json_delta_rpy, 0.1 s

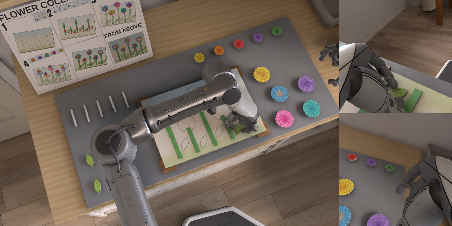R 568 -368 160, 2 28 -96, 100 -9 0, 40, tips 13 12 129, 16 89 130, 7 47 80, -11 44 72. L 483 -89 31, -25 14 -96, 49 87 0, 7, tips 17 -34 123, 19 -67 124, 7 -47 78, -11 -43 69. Base. Camera 250 194 1089, 31 -7 -95, -24 -97 0

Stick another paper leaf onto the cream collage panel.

{"right": {"grip": 0.39}, "left": {"grip": 0.09}}
